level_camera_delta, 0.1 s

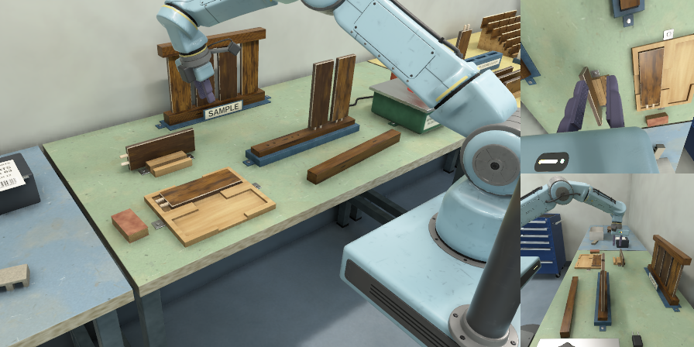R -111 419 996, 26 96 10, 59 -8 -80, 26. Base. Camera 592, 1 53 84, 100 -2 0

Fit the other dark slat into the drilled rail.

R466519495490501517500 B500500500
